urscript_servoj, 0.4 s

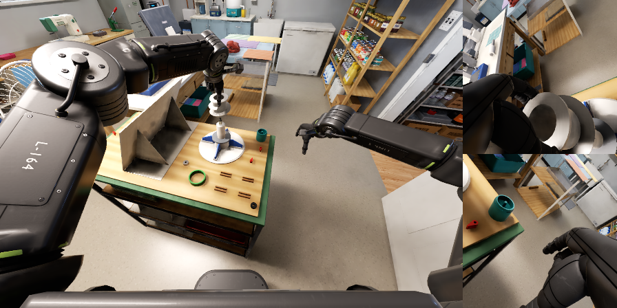R joints 84 61 -92 104 -123 58 -128, 575 -280 153, 0 0 -100, 100 0 0, 61, tips 13 -11 103, 12 89 104, 6 37 62, -8 34 56, -18 32 50. L joints 111 6 -118 52 96 -63 52, 691 47 280, -7 1 -100, -99 -8 7, 59, tips 13 -2 105, 20 -75 105, 5 -72 105, -9 -36 47, -18 -35 43. Torso joints 773. Base. Head 0 49. Camera 133 -2 590, 66 0 -75, 0 -100 0
servoj([1.4734, 1.0698, -1.6059, 1.8090, -2.1478, 1.0191, -2.2278]) # right
rq_move(61) # right
set_thumb([0.013, -0.011, 0.103]) # right
set_index([0.012, 0.089, 0.104]) # right
set_middle([0.006, 0.037, 0.062]) # right
set_ring([-0.008, 0.034, 0.056]) # right
set_little([-0.018, 0.032, 0.050]) # right
servoj([1.9340, 0.1041, -2.0537, 0.9118, 1.6692, -1.0916, 0.9027]) # left
rq_move(68) # left
set_thumb([0.013, -0.002, 0.105]) # left
set_index([0.020, -0.075, 0.105]) # left
set_middle([0.005, -0.072, 0.105]) # left
set_ring([-0.009, -0.036, 0.047]) # left
set_little([-0.018, -0.035, 0.043]) # left
set_torso([0.773])
set_base([0.000, 0.000, 0.0000])
set_head([-0.0017, 0.8484])

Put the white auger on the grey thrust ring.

servoj([1.4737, 1.0704, -1.6059, 1.8111, -2.1487, 1.0200, -2.2265]) # right
set_ring([-0.008, 0.034, 0.055]) # right
set_little([-0.018, 0.032, 0.049]) # right
servoj([1.8421, 0.0687, -2.0690, 0.8595, 1.6314, -1.0766, 0.8978]) # left
rq_move(114) # left
set_thumb([0.013, -0.019, 0.105]) # left
set_index([0.019, -0.063, 0.105]) # left
set_middle([0.005, -0.068, 0.105]) # left
set_base([0.000, 0.000, -0.0001])
set_head([0.0000, 0.8484])
